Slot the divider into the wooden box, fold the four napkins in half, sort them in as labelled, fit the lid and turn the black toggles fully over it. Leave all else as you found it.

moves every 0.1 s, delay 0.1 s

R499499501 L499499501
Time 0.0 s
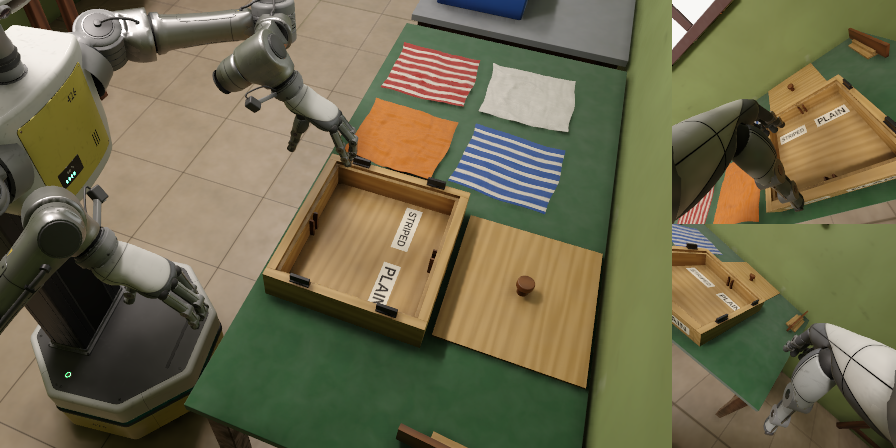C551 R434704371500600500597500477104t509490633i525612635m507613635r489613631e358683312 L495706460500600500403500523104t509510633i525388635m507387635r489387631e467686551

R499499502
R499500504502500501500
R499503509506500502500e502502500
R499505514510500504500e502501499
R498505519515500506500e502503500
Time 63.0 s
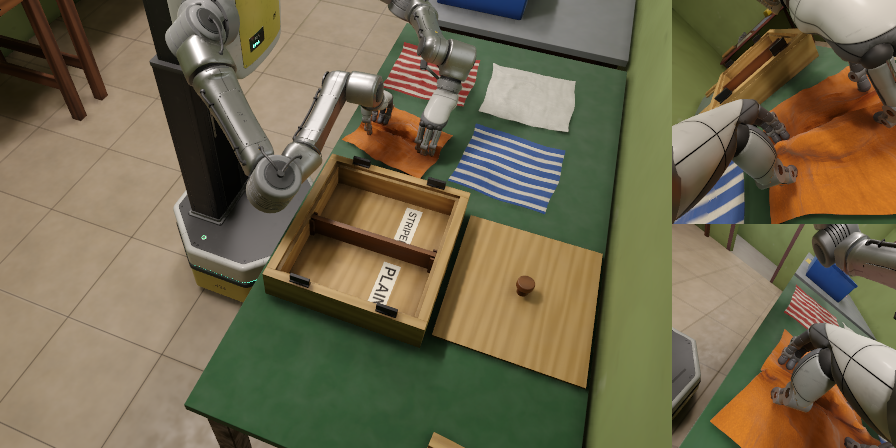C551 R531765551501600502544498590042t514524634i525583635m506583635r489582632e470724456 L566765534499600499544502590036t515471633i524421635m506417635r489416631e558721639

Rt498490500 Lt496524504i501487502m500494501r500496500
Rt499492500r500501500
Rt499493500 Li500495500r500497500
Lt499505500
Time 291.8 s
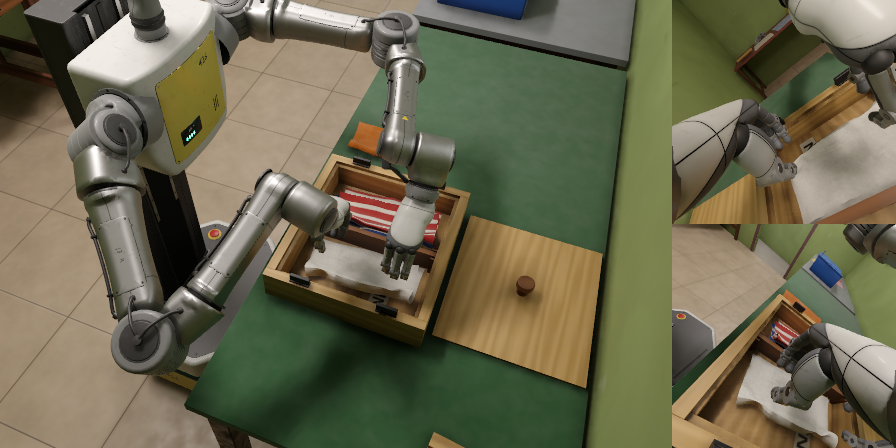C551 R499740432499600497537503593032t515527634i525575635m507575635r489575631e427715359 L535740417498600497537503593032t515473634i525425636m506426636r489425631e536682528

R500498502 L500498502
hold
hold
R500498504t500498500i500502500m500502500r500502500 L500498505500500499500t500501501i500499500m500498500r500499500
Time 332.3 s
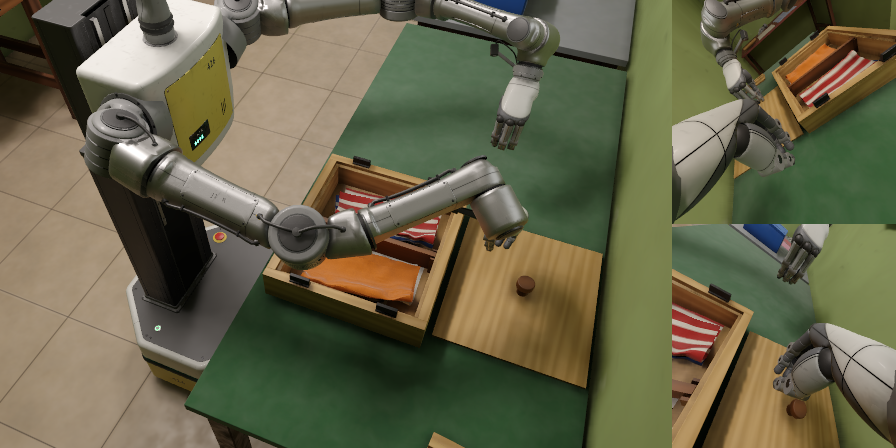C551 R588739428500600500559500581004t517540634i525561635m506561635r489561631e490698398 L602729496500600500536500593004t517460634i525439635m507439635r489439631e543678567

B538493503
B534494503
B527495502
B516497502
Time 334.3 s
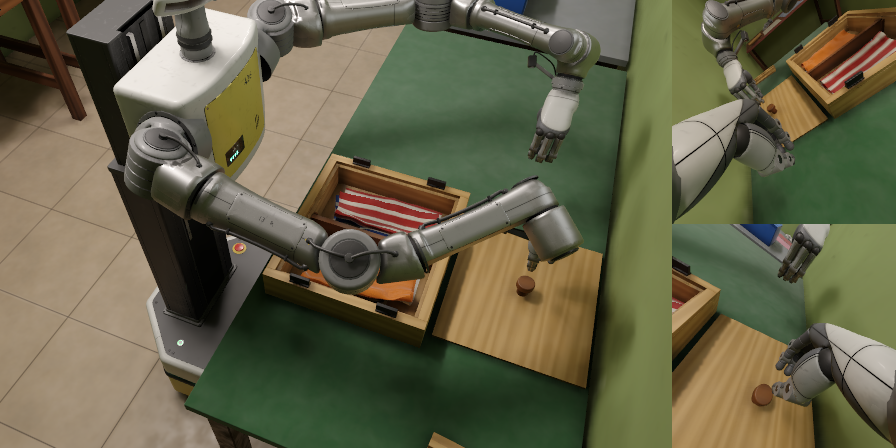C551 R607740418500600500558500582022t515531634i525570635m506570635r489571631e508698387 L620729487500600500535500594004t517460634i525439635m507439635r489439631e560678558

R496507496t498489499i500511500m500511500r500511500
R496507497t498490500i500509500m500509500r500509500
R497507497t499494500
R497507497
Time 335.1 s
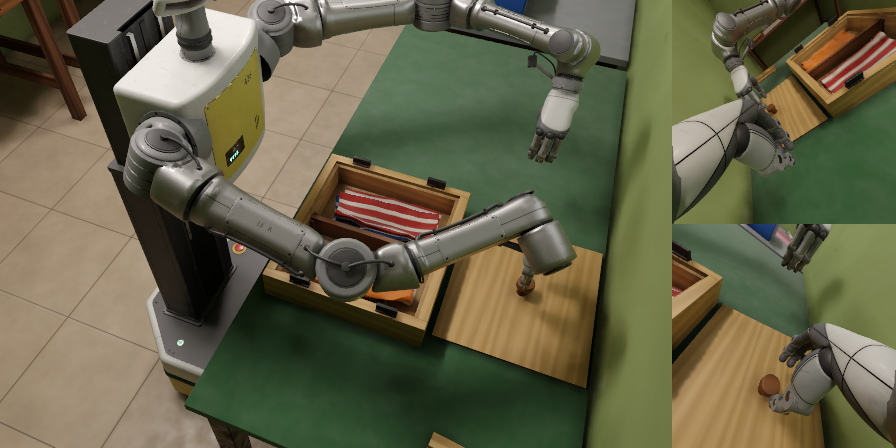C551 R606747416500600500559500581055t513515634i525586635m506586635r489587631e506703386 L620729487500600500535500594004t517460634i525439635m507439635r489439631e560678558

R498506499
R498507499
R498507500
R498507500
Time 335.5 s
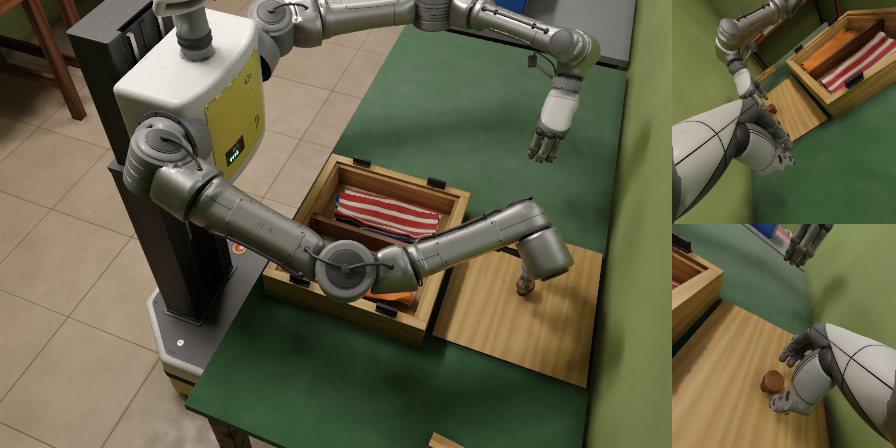C551 R606751415500600500559500581055t513515634i525586635m506586635r489587631e506704386 L620729487500600500535500594004t517460634i525439635m507439635r489439631e560678558

R498507500
R497508500
R497508500
R498507500
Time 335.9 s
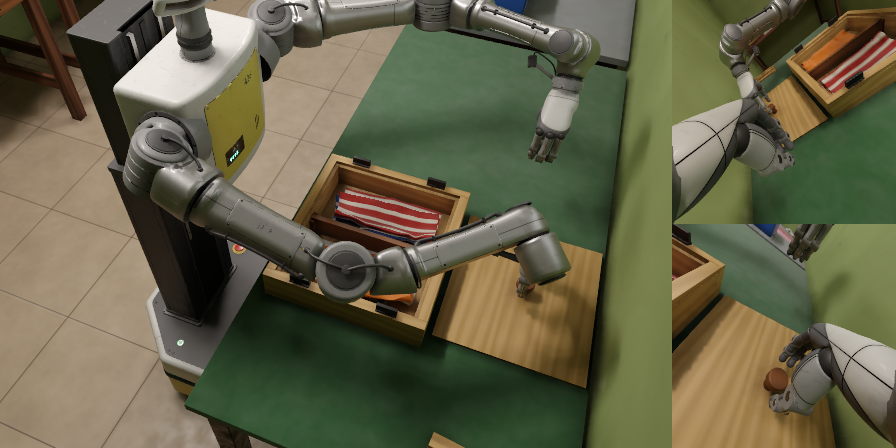C551 R606754415500600500559500581055t513515634i525586635m506586635r489587631e506706387 L620729487500600500535500594004t517460634i525439635m507439635r489439631e560678558

R498506500
R498507500
R498507499
R498507499
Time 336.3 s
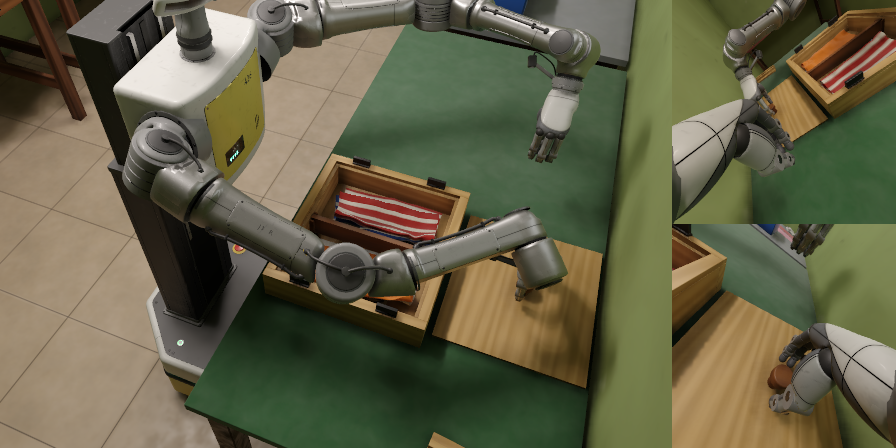C551 R606758415500600500559500581055t513515634i525586635m506586635r489587631e506708388 L620729487500600500535500594004t517460634i525439635m507439635r489439631e560678558

R498506500
R498504500
R498502500
R497501500
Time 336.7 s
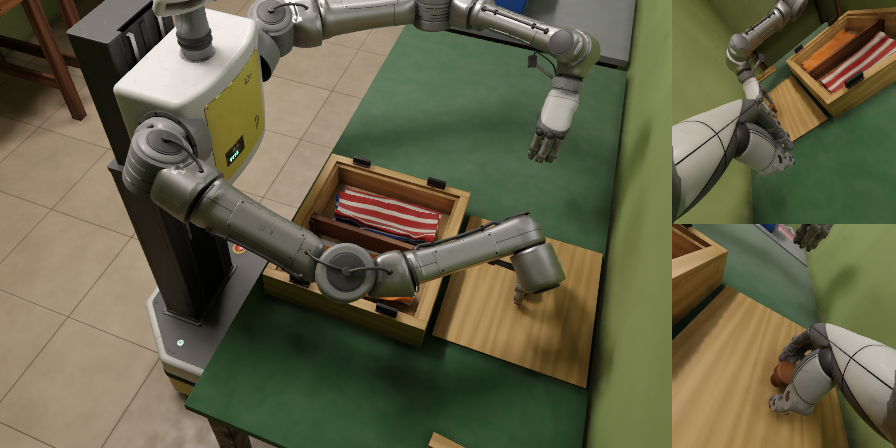C551 R606761415500600500559500581055t513515634i525586635m506586635r489587631e506709388 L620729487500600500535500594004t517460634i525439635m507439635r489439631e560678558

hold
R498499500
hold
hold
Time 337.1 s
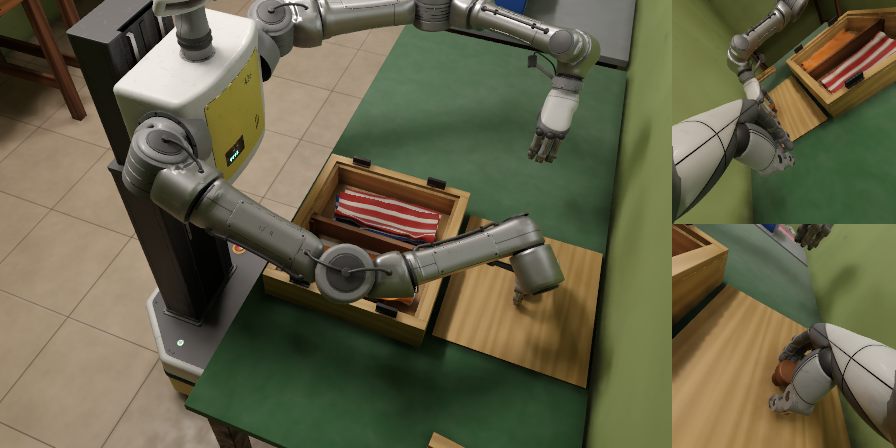C551 R606762415500600500559500581055t513515634i525586635m506586635r489587631e506709388 L620729487500600500535500594004t517460634i525439635m507439635r489439631e560678558

Rt501504500i500498500m500498500r500498500
Rt501507500i500495500m500495500r500495500
Rm500495500
Rt501504500i500495500m500495500r500495500
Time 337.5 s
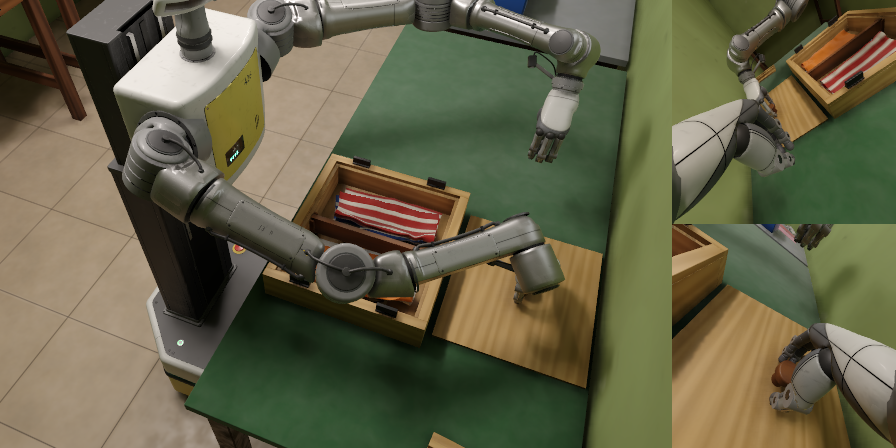C551 R606762415500600500559500581047t514520634i525583635m506583635r489584631e506709389 L620729487500600500535500594004t517460634i525439635m507439635r489439631e560678558

Rt501504500i500495500m500495500r500495500
Ri500495500m500495500r500495500
Rt501504500i500495500m500495500r500495500
Rt501504500i500495500m500495500r500495500
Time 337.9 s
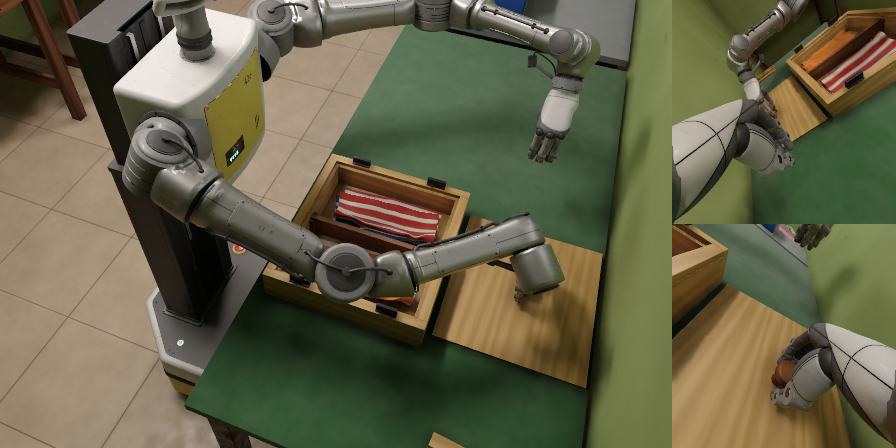C551 R606762415500600500559500581036t514525634i525577635m506577635r489577631e506709389 L620729487500600500535500594004t517460634i525439635m507439635r489439631e560678558

Rt501504500i500495500m500495500r500495500
Rt501504500i500495500m500495500r500495500
Rt501504500i500495500m500495500r500495500
Rt501504500i500495500m500495500r500495500
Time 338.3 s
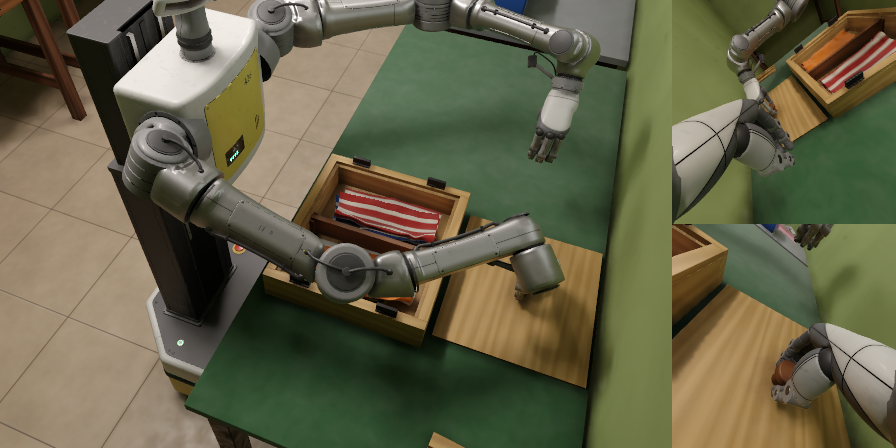C551 R606762415500600500559500581024t515529634i525570635m506570635r489571631e506709389 L620729487500600500535500594004t517460634i525439635m507439635r489439631e560678558

Rt501504500i500495500m500495500r500495500
Rt500507498i500496499m500498499r500495500
Rt502521493i498489496m500494497
Rt504534485i497482492m500490495
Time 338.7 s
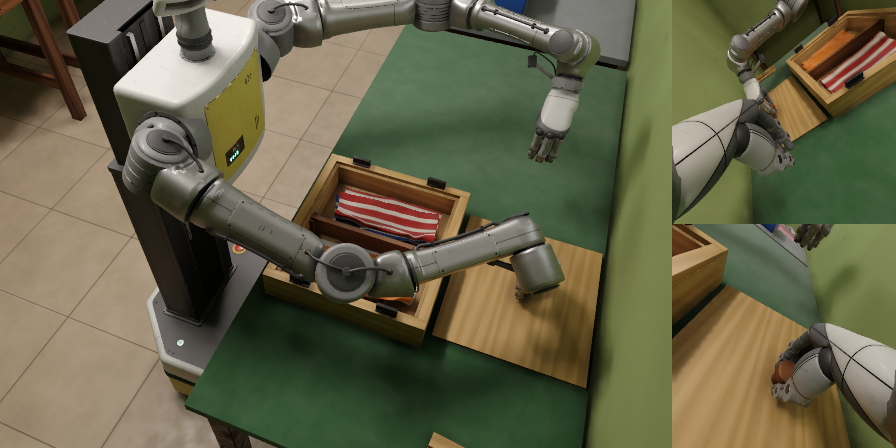C551 R606762415500600500559500581020t515531634i525567636m506568636r489565631e506709389 L620729487500600500535500594004t517460634i525439635m507439635r489439631e560678558

Rt504536484i497480492m500489495
Rt504535485i498479492m499488495r500499500
Rt503533486m499487495
Rt503533486
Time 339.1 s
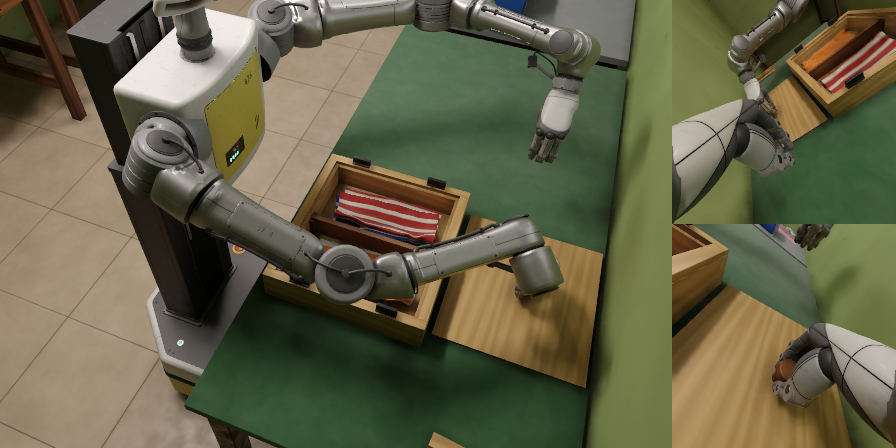C551 R606762415500600501559499581016t516535633i526567635m506568635r489563631e506710388 L620729487500600500535500594004t517460634i525439635m507439635r489439631e560678558

Rt502526490i496483494m500489496
Rt501522492i496485494m500490496
Rt501522492
Rt502526490i497482493m500489495
R497496500t502529488i496481492m500488495
Rt503533485i496479491m500487494
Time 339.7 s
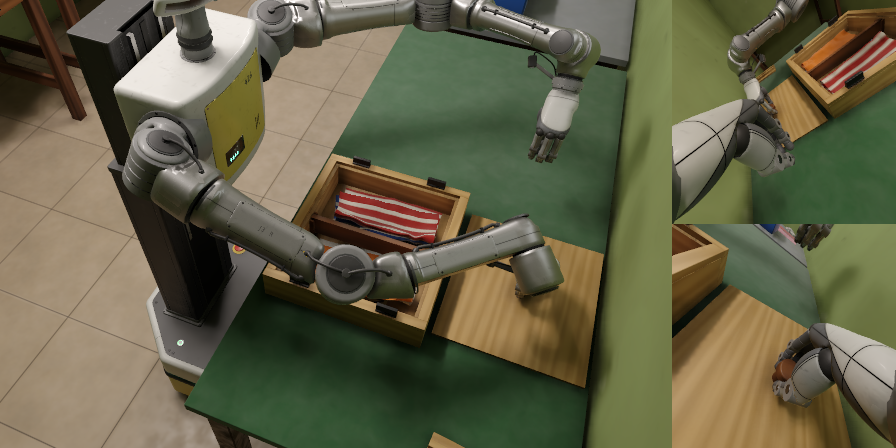C551 R606762415500600501559499581016t516535633i526567635m506568635r489563631e506710388 L620729487500600500535500594004t517460634i525439635m507439635r489439631e560678558

Rt503532486
R498497499t503532486i497478491
Rt502531486
R498496500t502529488i496480492m500487495
Rt501521493i496485494m500490496
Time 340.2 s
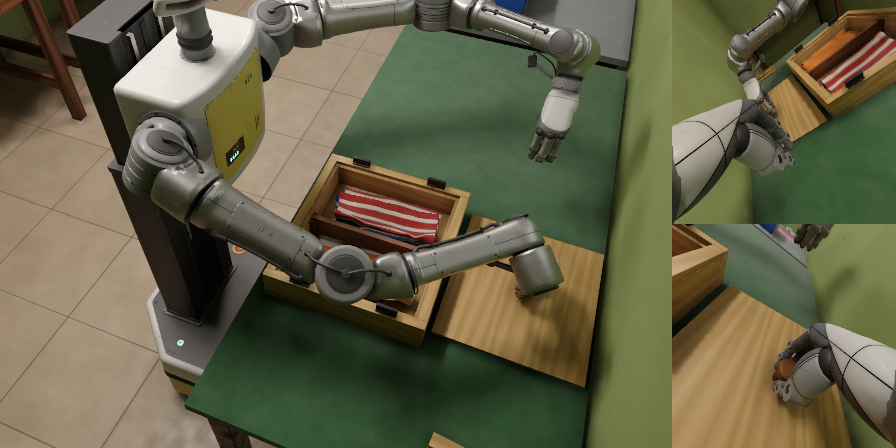C551 R606761415500600501559499581015t516536633i527566635m506568635r489563631e506710388 L620729487500600500535500594004t517460634i525439635m507439635r489439631e560678558

R498494500t501521493
R498491500t501523492i496483494m500489496
R498488499t502527489i496481493m500488495
R498486499t502530487i496479492m500487495
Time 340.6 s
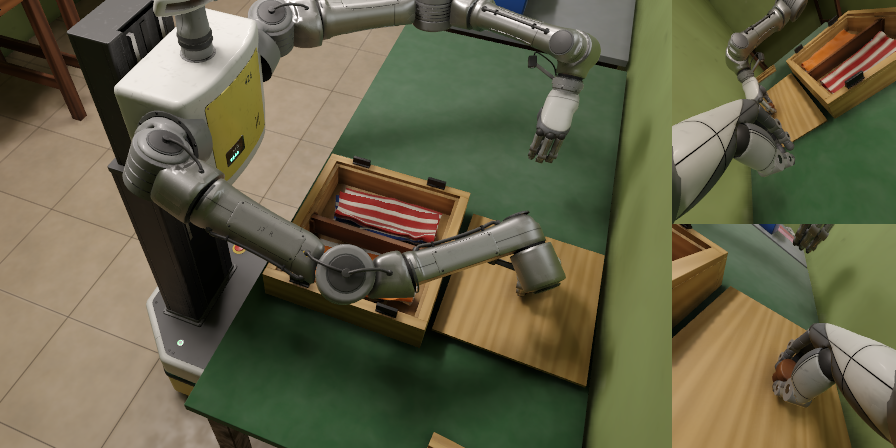C551 R606760415500600500559500581016t516535633i525567635m506568635r489563631e506709388 L620729487500600500535500594004t517460634i525439635m507439635r489439631e560678558

R499482499t502532486i497478491m500487494
R499481500t502531486
R498482500t502531487
R498484500t502530487m500486494
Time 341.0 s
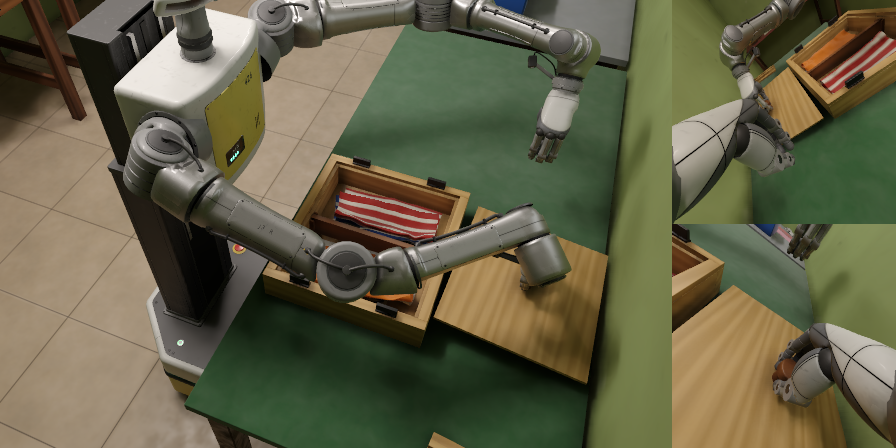C551 R606754415500600500559500581015t516537633i526567635m506568635r489563631e506706387 L620729487500600500535500594004t517460634i525439635m507439635r489439631e560678558

R498484499t502530487
R498483500t502531486
R498483500t502531487i496481492m500485493
R498484500t501530487
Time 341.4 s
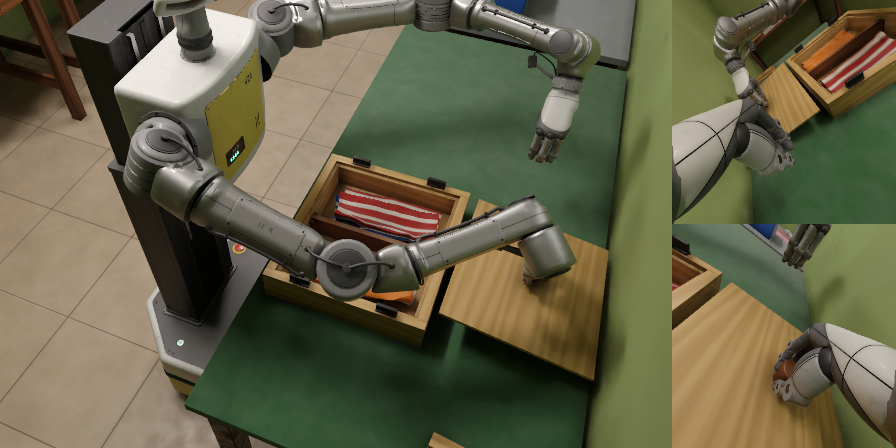C551 R607748415500600500559500581014t516536633i526565635m506568636r489563631e507704386 L620729487500600500535500594004t517460634i525439635m507439635r489439631e560678558

R498486500t501530487e503490503
R498487500t501530487e503490503
R498489500t501530487e503492504
R497492500t501530487
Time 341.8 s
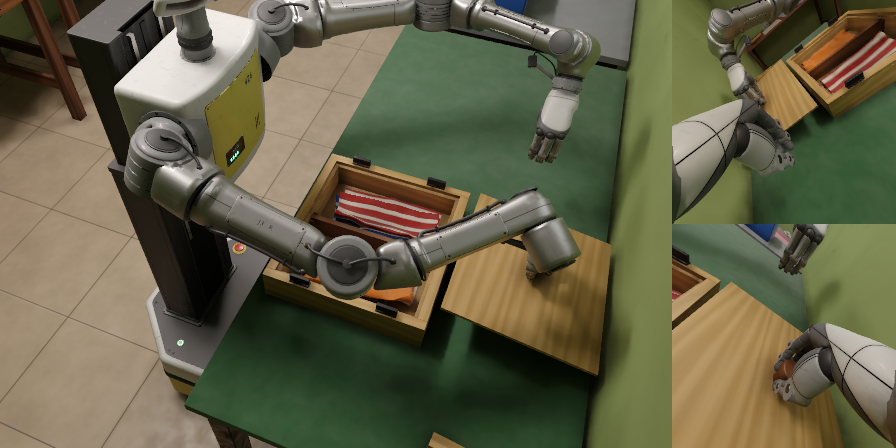C551 R607743415500600500559500581014t516537633i526565635m506568636r489563631e507700386 L620729487500600500535500594004t517460634i525439635m507439635r489439631e560678558

R497494500t501530487
Rt501530487
Rt501530487m501484493
R498497500t501530487
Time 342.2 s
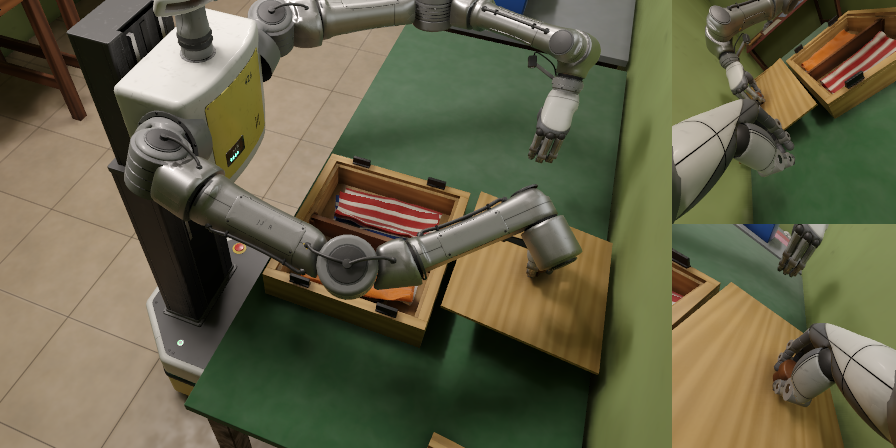C551 R606742415500600500559500581014t516537633i526565635m506568636r489563631e507700385 L620729487500600500535500594004t517460634i525439635m507439635r489439631e560678558

Rt501530487
Rt501530487
R497495500500500499500t501530487
R497492500500500498500t501530487m499484492
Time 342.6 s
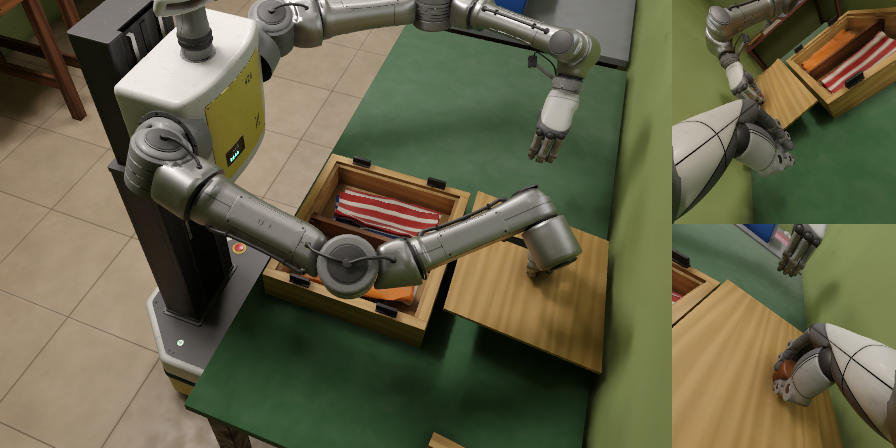C551 R607742415500600500559500581014t516536633i527565635m507569636r489563631e507700385 L620729487500600500535500594004t517460634i525439635m507439635r489439631e560678558

R497489499500500497500t501530487
R497487499501499497500t501530487
R496486500501499496500t501530487
R496485500501499496500t501530487
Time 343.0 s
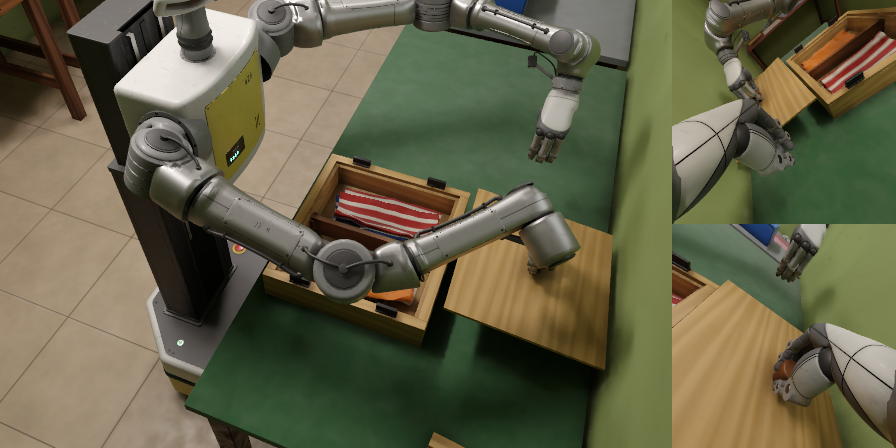C551 R606739415504600501558497581014t516536633i527564634m507569636r489563631e506700383 L620729487500600500535500594004t517460634i525439635m507439635r489439631e560678558

R496486500501499496500t501530487
R493486502501499496500t501530487
R488486504501500496500t501530487
R482487507500500496500t501530487
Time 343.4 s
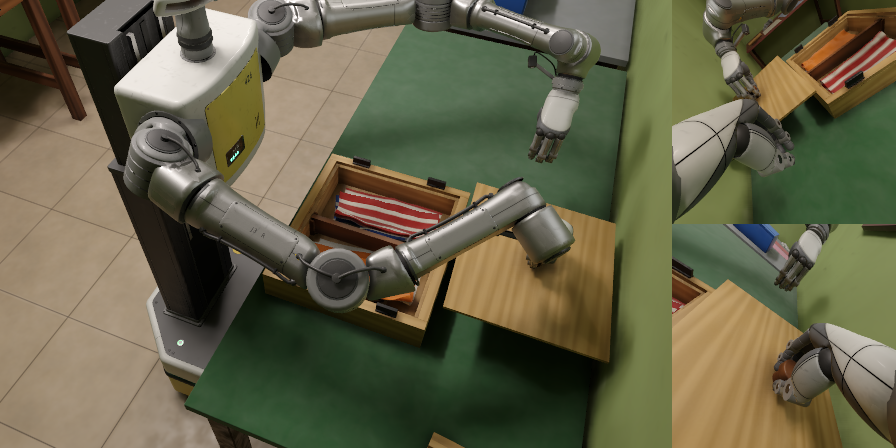C551 R605734416510599502557493582014t516536633i527564635m507569636r489563631e503700379 L620729487500600500535500594004t517460634i525439635m507439635r489439631e560678558

R478491509500499497500t501530487
R478495509t501530487
R479497508501500500500t501530487
R480497509t501530487
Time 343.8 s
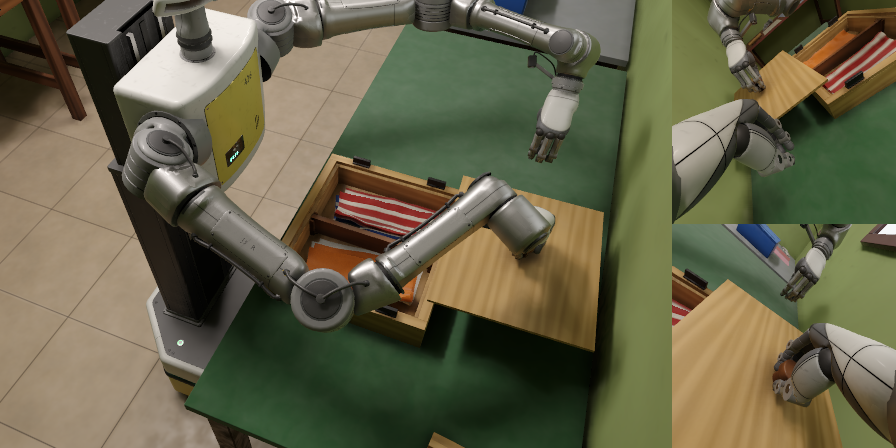C551 R597731420514599502556491582014t516536633i527564634m507569636r489563631e497704372 L620729487500600500535500594004t517460634i525439635m507439635r489439631e560678558

R479498509t501530487
R479497509t501530487
R479498508t501530487m499483491e492503492
R479498509t501530487e492502492
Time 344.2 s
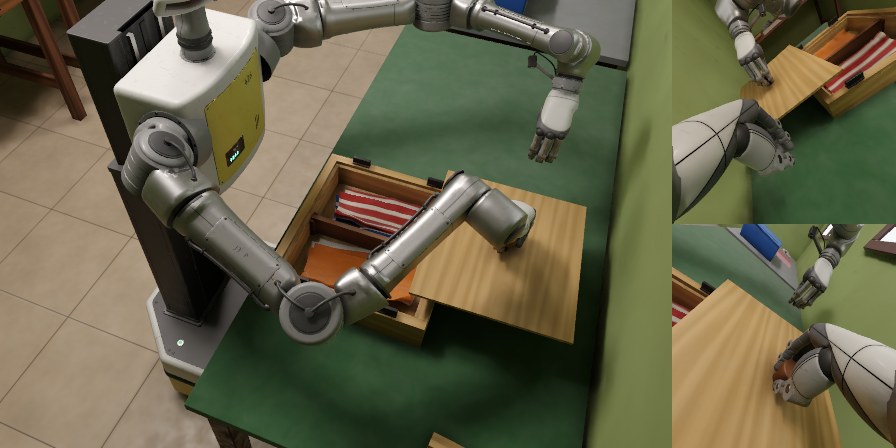C551 R588731423514599502557491582014t516536633i527564634m507569636r489563631e493708368 L620729487500600500535500594004t517460634i525439635m507439635r489439631e560678558

R479498509t501530487
R479498509t501530487
R479498509t501530487
R481498508t501530487
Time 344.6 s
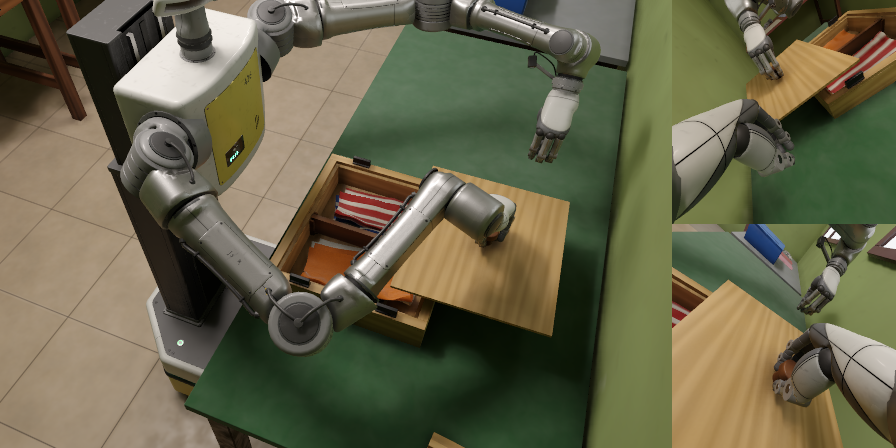C551 R580732428514599502557491582014t516536633i527564634m507568636r489563631e488710364 L620729487500600500535500594004t517460634i525439635m507439635r489439631e560678558

R484499506t501530487i495481491
R488499505t501530487
R491498504t501530487
R494497502t501530487i497481492
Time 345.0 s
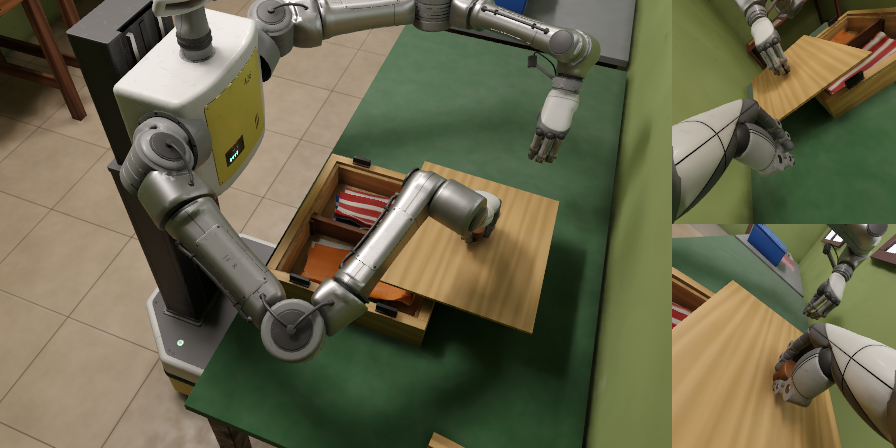C551 R574732430513599502556491582014t516536633i524565634m507568635r489563631e485712362 L620729487500600500535500594004t517460634i525439635m507439635r489439631e560678558

Rt501530487
Rt501530487
Rt501530487
Rt501530487
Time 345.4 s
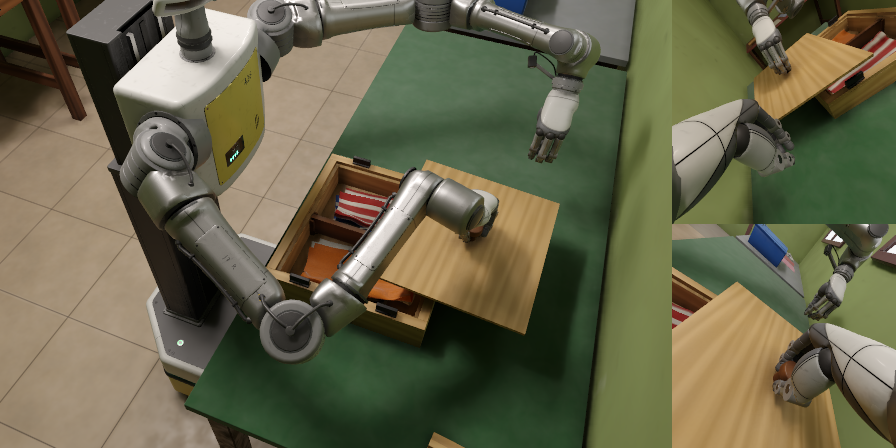C551 R573732430513599502557491582014t516536633i524565634m507568635r489563631e485712361 L620729487500600500535500594004t517460634i525439635m507439635r489439631e560678558

Rt501530487
R499498500t501530487
R499499500t501530487
Rt500530487
Rt500530487
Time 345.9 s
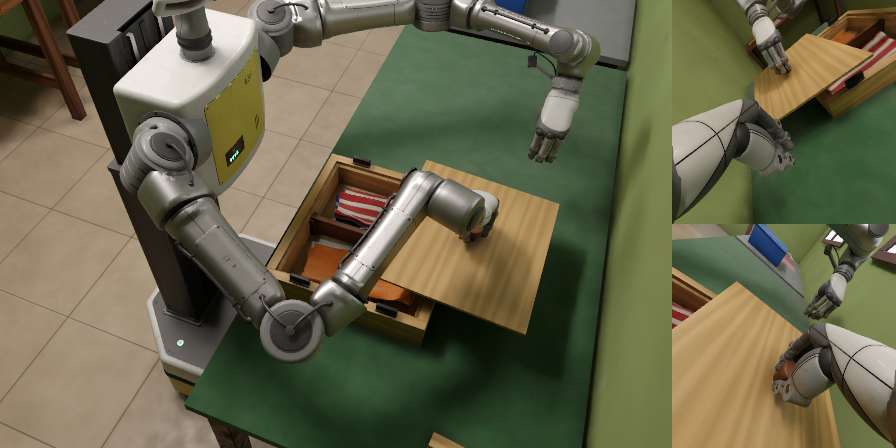C551 R573733430513599502556491582014t516536633i524565634m507568635r489563631e485712361 L620729487500600500535500594004t517460634i525439635m507439635r489439631e560678558

Rt500530487
Rt500530487
Rt500530487 B499500500
Rt500530487m499483491 B493499500
Rt500530487 B480498500
Rt500530487 B466497500
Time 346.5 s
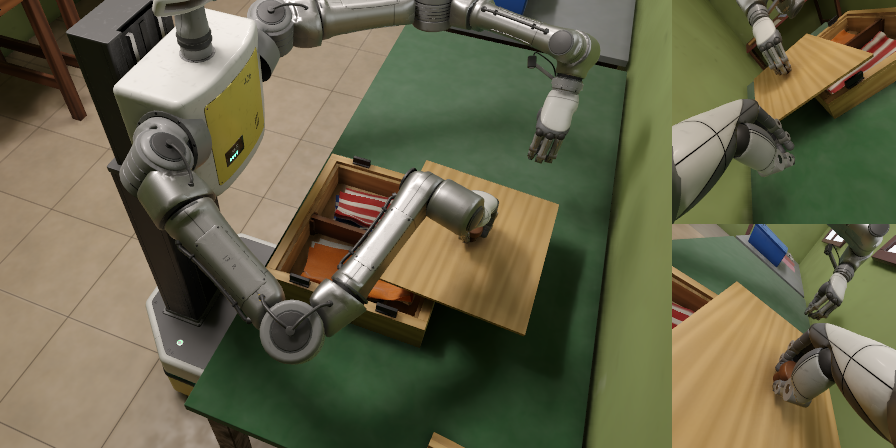C551 R573733431513599502556491582014t516536633i524565634m507568635r489563631e484712362 L619730487500600500535500594004t517460634i525439635m507439635r489439631e559678558

Rt500530487 B454495500
Rt499530488i498482493 B446494500
R498497499t499530488 B441494499
Rt499529488 B440494499
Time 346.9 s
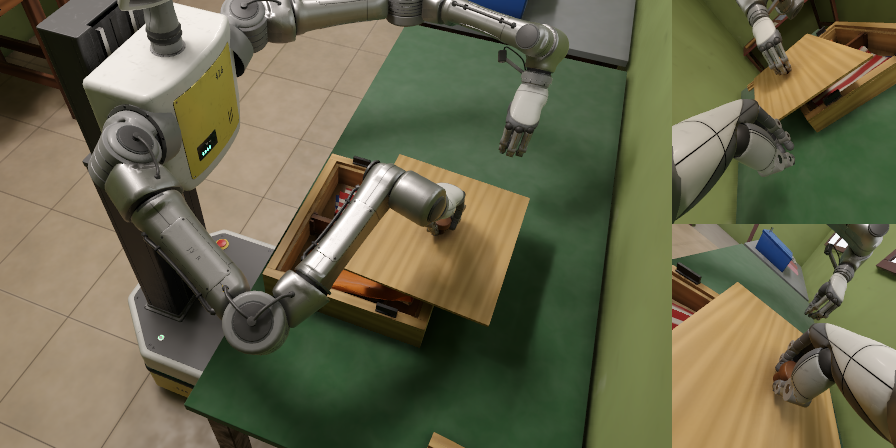C551 R554732436513599502556491582014t516536633i524565634m506568635r489563631e466712366 L601729492500600500535500594004t517460634i525439635m507439635r489439631e541677564

Rt499530487 B443494500
Rt499530487m500483491 B450494500
Rt499530487 B459495500
Rt499530487 B471497500
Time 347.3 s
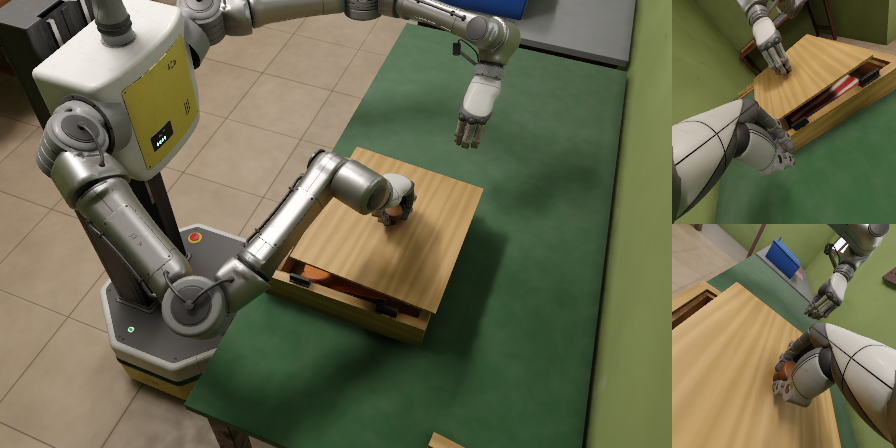C551 R530733442513599502557491582014t516536633i524564634m507568635r489563631e442712373 L577729499500600500535500594004t517460634i525439635m507439635r489439631e517678570

Rt499530487 B484499500
Rt499530487
Rt499530487
Rt499530487
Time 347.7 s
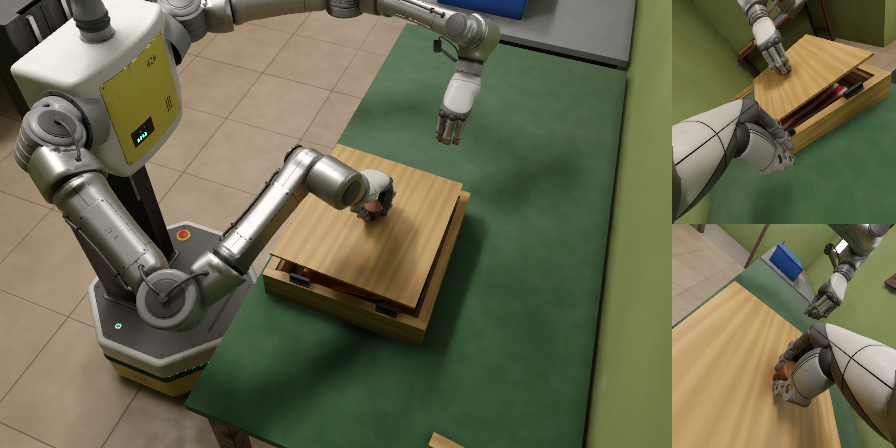C551 R523733444513599502557491582015t516535633i525564634m508568635r489563631e434712376 L569729501500600500535500594004t517460634i525439635m507439635r489439631e509678571

Rt499530487
Rt499530487
Rt499530487
Rt499530487
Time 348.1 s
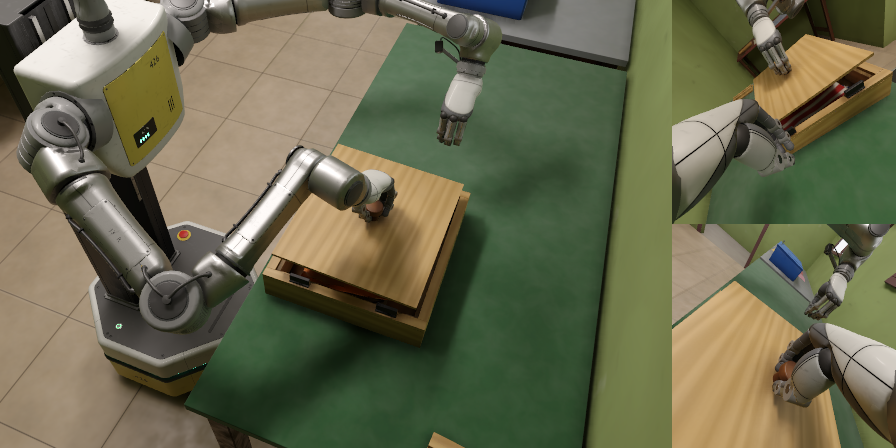C551 R523733444513599502557491582015t516535633i525564634m508568635r489563631e434712375 L569729501500600500535500594004t517460634i525439635m507439635r489439631e510678572

Rt499530487
Rt498530487
Rt498530487
R498497500t498530487
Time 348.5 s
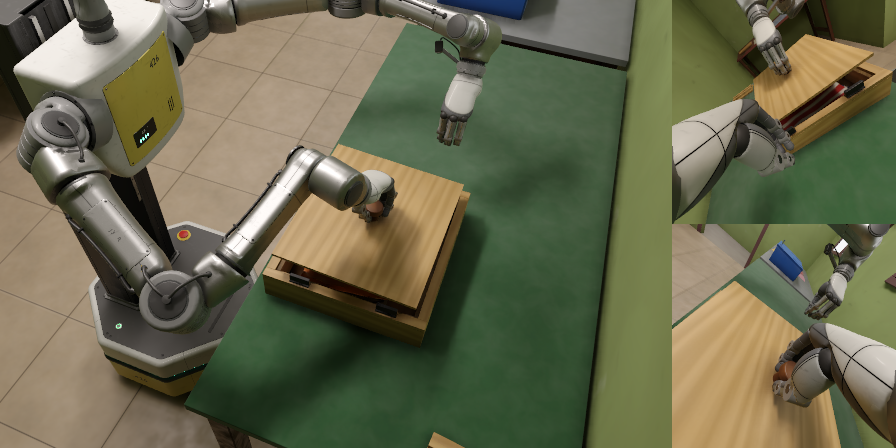C551 R523733444513599502557491582015t516535633i525564634m508568635r489563631e434712376 L570730501500600500535500594004t517460634i525439635m507439635r489439631e510678572

R499498500t498530487
R499500501499499499500t498530487
R499501501t498530487
R499502502499499498500t498530487
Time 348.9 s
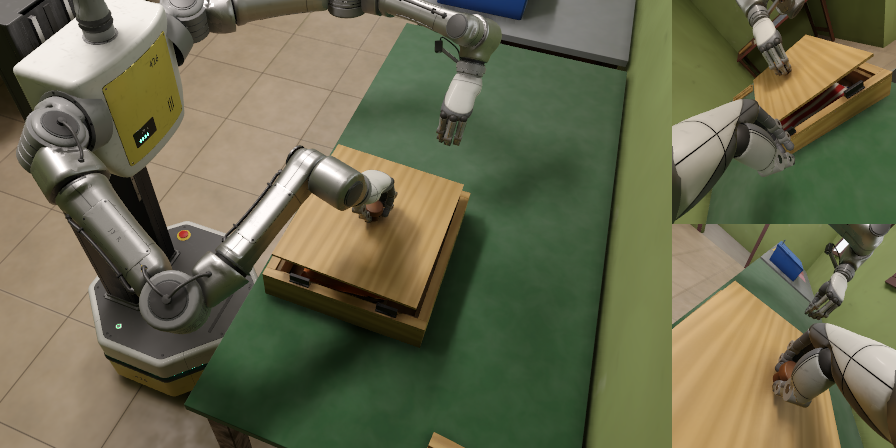C551 R523733444514599502556491582015t516535633i525564634m508568635r489563631e434712376 L570729501500600500535500594004t517460634i525439635m507439635r489439631e510678572

R499504502498499498500t498530487
R499506501t498530487i498483493
R499506500t498530487
R499506500t498530488
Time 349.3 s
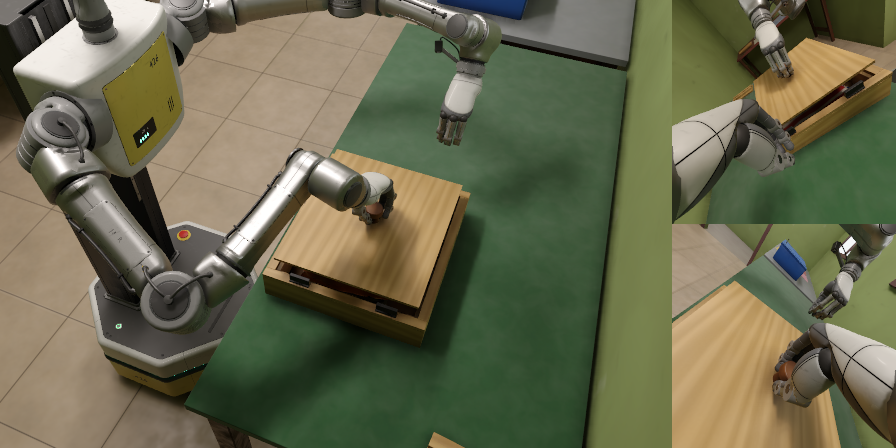C551 R524736445515599500555492583015t516535633i525564634m508568635r489563631e434714376 L570729501500600500535500594004t517460634i525439635m507439635r489439631e510678572

R498507500t498530487
R498506500t498530487
R498505500t498530487
R498503500t498530487
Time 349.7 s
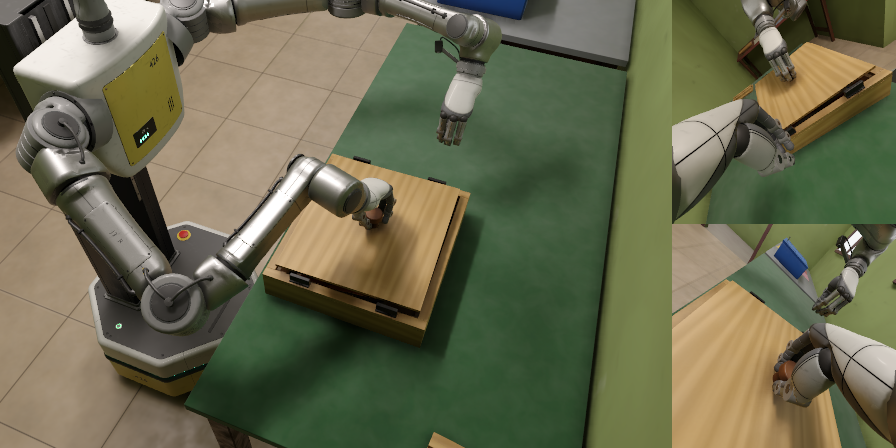C551 R524740445515599500555492583014t516535633i526563634m508568635r489563631e434716377 L570729501500600500535500594004t517460634i525439635m507439635r489439631e510678572

R498501500t498530487
Rt498530487
Rt498530487
R499497499t499530487m498482490
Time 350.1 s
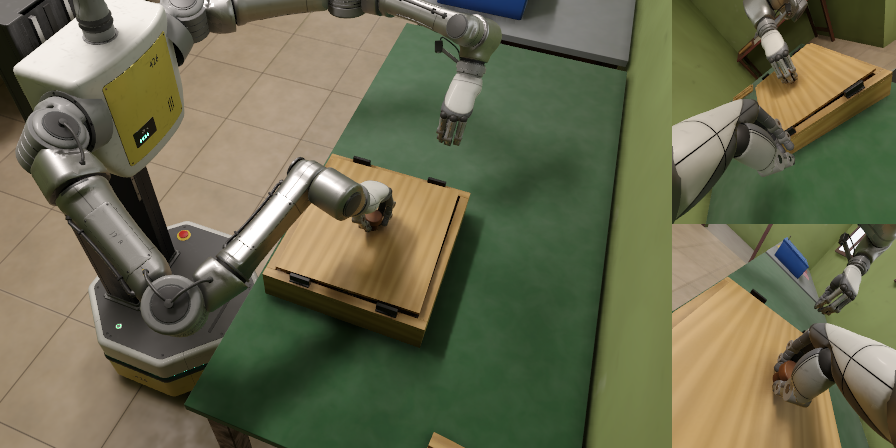C551 R523742445515599500555492583014t516535633i526563634m508568635r489563631e433717377 L570729501500600500535500594004t517460634i525439635m507439635r489439631e510678572

Rt499530487
Rt499530487
Rt499530488i496485494
Rt499530488
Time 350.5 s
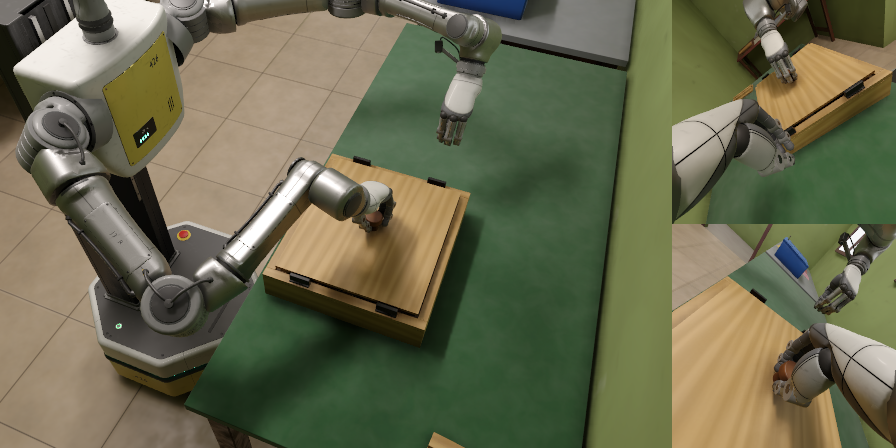C551 R524742445515599500555492583014t516535633i526563634m507568635r489563631e433717377 L570729501500600500535500594004t517460634i525439635m507439635r489439631e510678572

R498498500500500499500t499530488
R499499500t499530487
R499500500t499530487
R499499500501501500500t499530487
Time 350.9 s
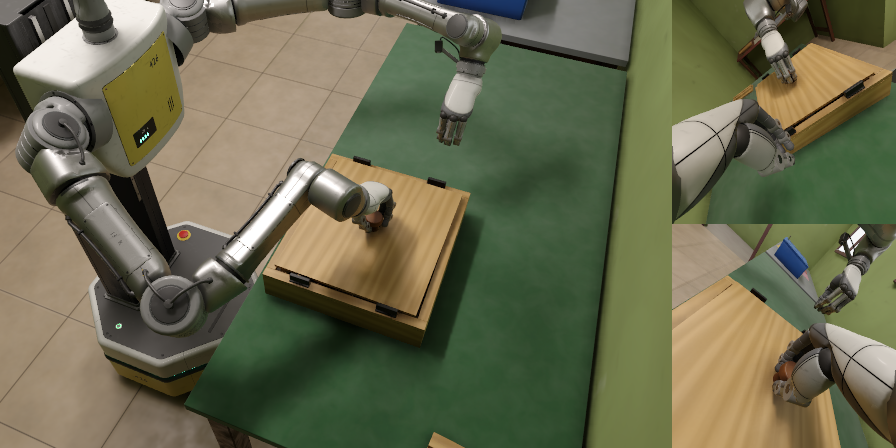C551 R524743445516599500555491583014t516535633i525564634m507568635r489563631e433717377 L570729501500600500535500594004t517460634i525439635m507439635r489439631e510678572

Rt498530487
R498498500500501499500t498530487
Rt498530487
Rt498530487
